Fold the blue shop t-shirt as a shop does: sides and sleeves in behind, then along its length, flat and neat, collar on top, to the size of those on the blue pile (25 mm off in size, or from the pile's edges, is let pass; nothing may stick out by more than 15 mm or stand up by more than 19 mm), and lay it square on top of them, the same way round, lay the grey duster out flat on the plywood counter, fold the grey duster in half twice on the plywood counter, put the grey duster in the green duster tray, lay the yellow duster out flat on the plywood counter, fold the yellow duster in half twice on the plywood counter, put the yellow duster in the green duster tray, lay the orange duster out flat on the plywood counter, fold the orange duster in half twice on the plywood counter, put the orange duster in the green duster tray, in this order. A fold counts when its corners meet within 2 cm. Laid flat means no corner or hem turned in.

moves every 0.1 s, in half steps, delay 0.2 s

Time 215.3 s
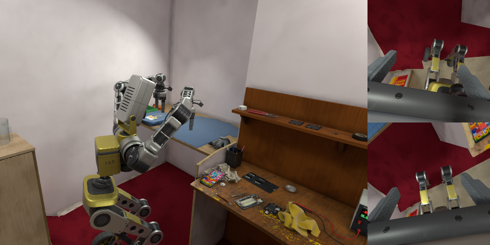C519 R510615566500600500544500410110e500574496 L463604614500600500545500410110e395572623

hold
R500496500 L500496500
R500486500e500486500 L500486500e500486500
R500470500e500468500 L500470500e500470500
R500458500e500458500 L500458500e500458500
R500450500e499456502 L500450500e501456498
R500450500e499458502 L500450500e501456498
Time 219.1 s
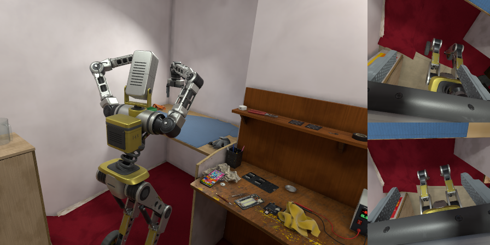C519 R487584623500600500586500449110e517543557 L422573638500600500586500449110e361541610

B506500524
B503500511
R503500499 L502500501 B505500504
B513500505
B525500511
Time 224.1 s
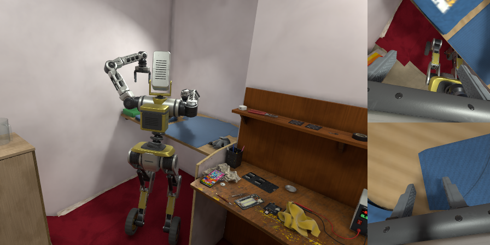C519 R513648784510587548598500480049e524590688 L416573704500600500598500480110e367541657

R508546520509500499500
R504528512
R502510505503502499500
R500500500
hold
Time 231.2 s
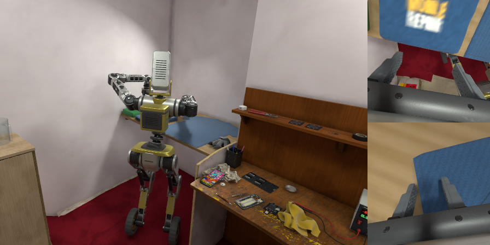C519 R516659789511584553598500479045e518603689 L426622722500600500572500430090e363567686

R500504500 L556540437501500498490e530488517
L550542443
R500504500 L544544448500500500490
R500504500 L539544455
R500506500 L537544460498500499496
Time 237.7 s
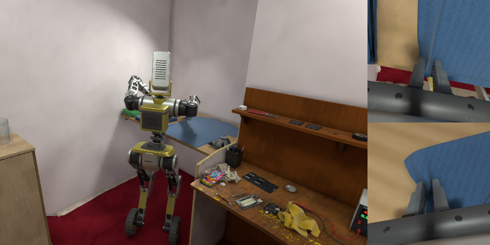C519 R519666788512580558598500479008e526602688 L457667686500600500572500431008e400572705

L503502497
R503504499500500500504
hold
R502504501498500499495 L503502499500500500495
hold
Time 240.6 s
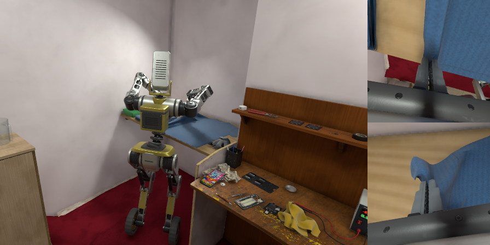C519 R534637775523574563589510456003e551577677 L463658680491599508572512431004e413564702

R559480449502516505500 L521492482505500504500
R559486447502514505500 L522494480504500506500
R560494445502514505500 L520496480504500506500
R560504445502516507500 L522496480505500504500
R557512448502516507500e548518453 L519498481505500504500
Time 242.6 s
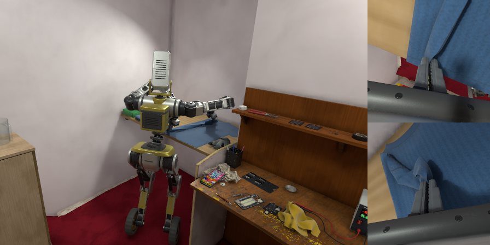C519 R579656732534578553549533419003e587590640 L479661665475594525568535435004e449567690

R500518500 L500506500501500503500
L500502500
L500500500
R500498500499500502500
hold
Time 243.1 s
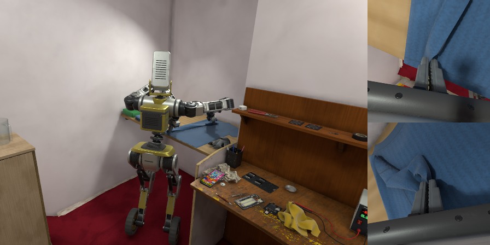C519 R580663731534578552543536417003e587593641 L479663665473593526567538436004e450571691

R500500500
hold
R500494500501498498500 L500498500
R497478501499494496500 L500494500498500499500e490506511
R497460503498492493500 L497490501497500497500e483512517
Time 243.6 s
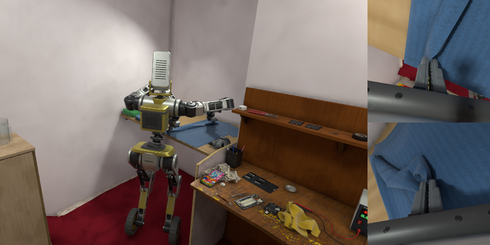C519 R580662731534579552543536417003e587593641 L479663665473593526567537436004e450571691

R494452506496490492500 L497488503497500497500e478508520
R488446511497488490500 L495486502497500497500e477504517
R481444517497486490500 L494484506497500497500
R475440523498484489500 L493484508496500494500
R468440529498484489500 L490484509496500494500
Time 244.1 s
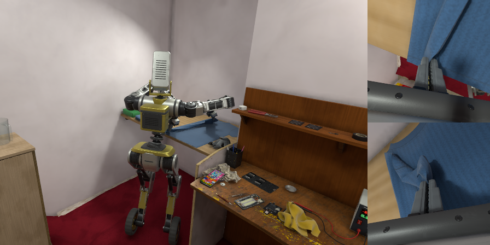C519 R578651733534577554553531421003e586589640 L478660666476594523568534435004e446572695

R460440535498484489500 L485486512496500494500
R453444543498482489500 L482486515495500496500
R446450551500482489500e467466546 L481488519493500495500
R439456557500480489500 L480490520494500494500
R432464561498480489500 L477492522494500494500
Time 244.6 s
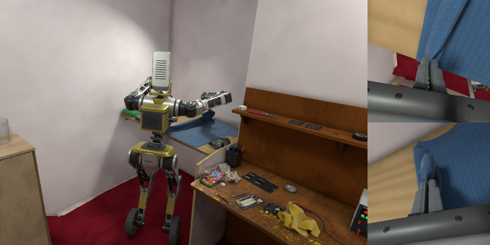C519 R567635743533575557568523431003e582582646 L475656669481596519569527433004e437570699

R428476566497480490500 L476496521494500494500
R425488569499480491500 L475498523494500494500
R425500569498480493500 L474500525494500494500
R425508567498480493500 L475504523494500494500
R430520564496480494500 L476508521494500494500
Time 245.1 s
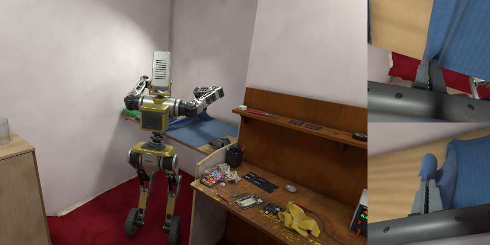C519 R548628760529573562581515444003e569577663 L468654675487598513571518432004e422570704

R434532559496480494500 L478510520496500494500
R440540555496482494500 L480512520495500496500
R447548549495482496500 L481514517493500495500
R456554542493482495500 L484516516494500494500
R463556533493482495500 L487516512496500494500
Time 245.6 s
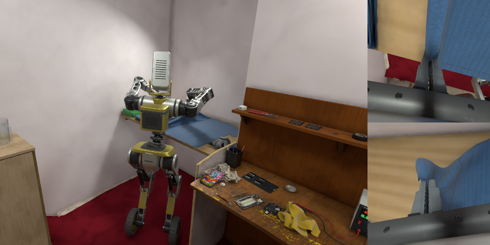C519 R531636777522575562591508458003e552582678 L462657681492599507572511431004e408573707

R472556526495484496500 L490514509496500494500
R478556520495486496500 L494516506496500494500
R484554516495486496500 L494516504495500496500
R490552511495486496500 L495514502495500496500
R496546505495488496500 L499512502497500497500
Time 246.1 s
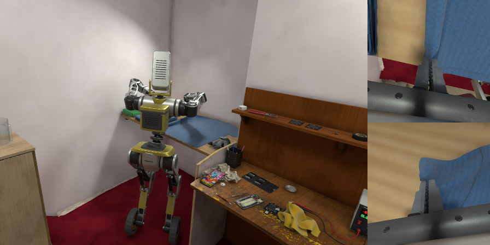C519 R522651785516578560596503472003e540594685 L459661684498600503572504431004e400577708

R497534501497492497500 L499508502497500497500
R498518499 L500504500
hold
R500500500
L500500500
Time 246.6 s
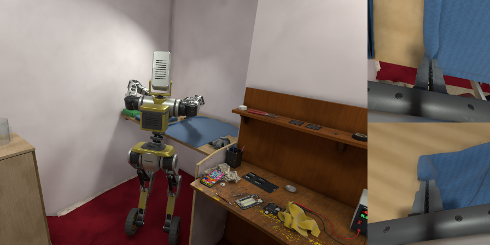C519 R521660786513580559598499479003e536601686 L459663684500600500572500431004e397580708

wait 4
R500498500
R504488499499502502500 L500498500502500501500
R510478497501506503500
R513476494501510504500 L501496498501500503500
R516478491501510504500 L501496498503500503500
R517482489501508504500 L503496499503500503500
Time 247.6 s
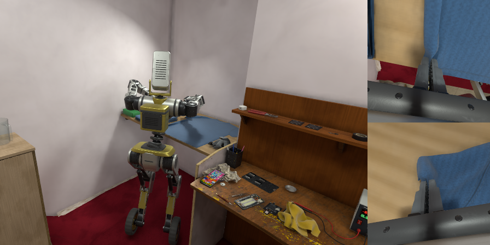C519 R522658786513580559597501477003e537599686 L459663684500600501572501431004e397580708

R522484485501510503500 L503496499
R524490481501512504500 L503494499501500503500
R530492477502516507500 L501492498503500503500
R536494470504516508500 L503492497505500504500
R540496465504516508500e547476476 L506490496505500504500
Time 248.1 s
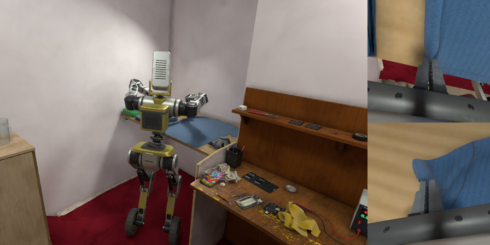C519 R527653782516580558594505467003e543595684 L459662684497600503572504431004e400578708

R543496462503518510500 L507488492504500506500
R546496459501518509500 L508488490504500506500
R546498459502516507500 L512488489506500506500
R546498461504516508500 L512488489506500506500e538480494
R544500460504518508500 L513490488504500506500
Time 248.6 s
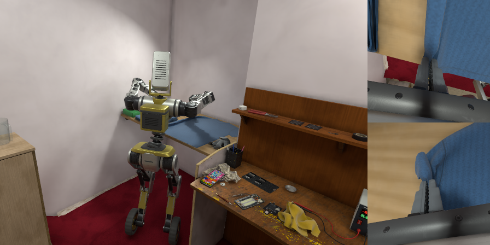C519 R538652772519579558587513453003e556590677 L461659682492599507571511431004e406576707

R544502460502518507500 L514494486504500506500
R544504460502518507500 L515498486506500506500
R544506458504518508500 L518500485506500506500
R543506458504518508500 L519500481506500506500
R542506460504518508500 L519500481506500506500
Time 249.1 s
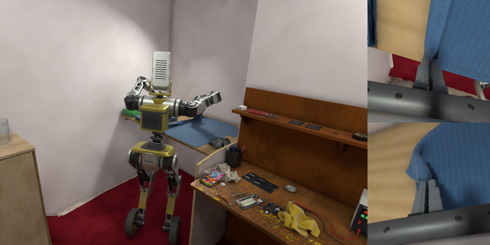C519 R550652761523579557578520440003e567587668 L465657679487598513571519432004e416572706

R541508463504518508500 L519502481506500506500
R538508465504518508500 L519504481506500506500
R535508466502516507500 L519504481506500506500
R535508468502514507500 L519504481505500504500
R532510469502514505500 L519506483505500504500
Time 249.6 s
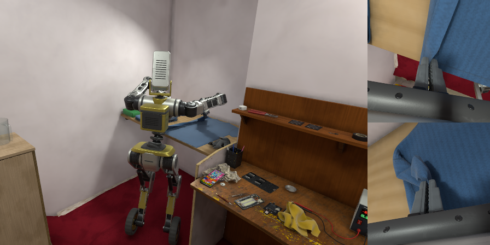C519 R561654751527578556565528429003e576588658 L470657674481596519569527433004e430572703

R530512470502514505500 L516508484502500505500
R527512471502514505500 L516510484502500505500
R526512475503514503500 L514510486505500504500
R516508484503510503500 L509506493
hold
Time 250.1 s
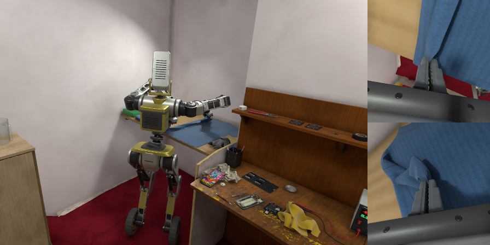C519 R569656742530579554553533422003e582590650 L475659669476595522568533434004e440573699

R500500500500500500500
hold
hold
hold
hold
hold
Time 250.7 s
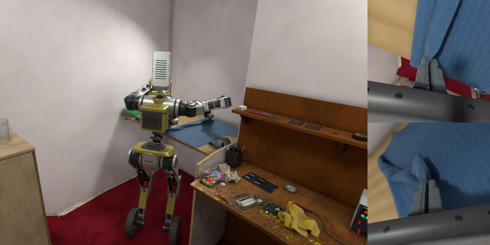C519 R572658740531578554550535421003e583591648 L476660668476594524568534435004e443574698

R506504496500504500500 L503504497501500503500
R512510491501506503500 L506506494
R515514488501506503500 L510508491501500503500
R513512488501506503500 L508508490503500503500
R513512488501508503500 L507506492
R514512490499508502500 L508506494
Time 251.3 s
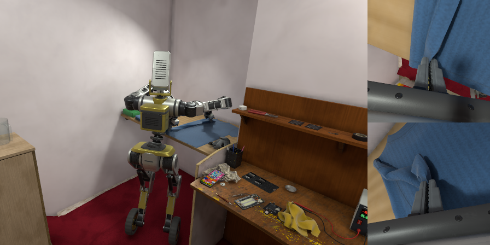C519 R574660738533578553547536419003e584592647 L477661666474593525567536435004e445575697

R508508494 L506504496
R503502497500502500500 L501502498502502501500
hold
hold
hold
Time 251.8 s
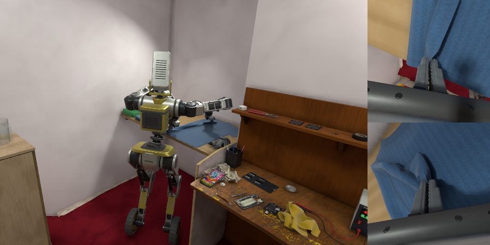C519 R576661736534578552543536417003e584593646 L478662665473593526567537435004e448575695

hold
R502500501500500500510 L503498499500500500510
R504498499500500500517 L503496497500498500516
R508498496 L506498494
R510496495500500500505 L509498493498500499505
R517498495494504498500 L512498489493500495500
R524498493491506497505e495488507 L515500486491500490505
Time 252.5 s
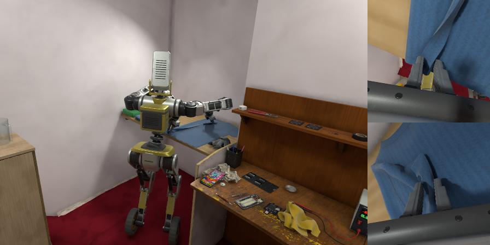C519 R577661736534578552543536417020e585593645 L479662665473593526567538436020e449575694

R530498494488508498500 L519500481488500487500
R539496493486508497505 L523500476488500485505
R539496491486508497500 L524500479488500485500
R536494489487508495503 L522498480486500486504
R532490488487508495500 L517494483484500486500e481502512
